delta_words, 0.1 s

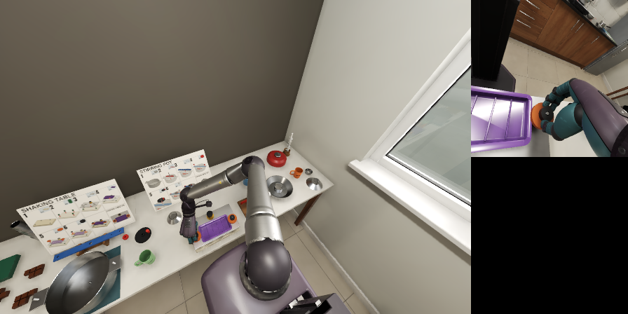R -210 877 292, 2 100 -2, 0 -2 -100, 21, tips 12 26 124, 24 62 126, 6 62 125, -10 42 56, -22 41 51. Base. Camera 989, 0 71 71, 100 0 0

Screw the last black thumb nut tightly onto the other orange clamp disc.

R right 1 down 1 away 2 cw 35 close 15t506516496i499492498m500495498r500500500l500501499 B500500500
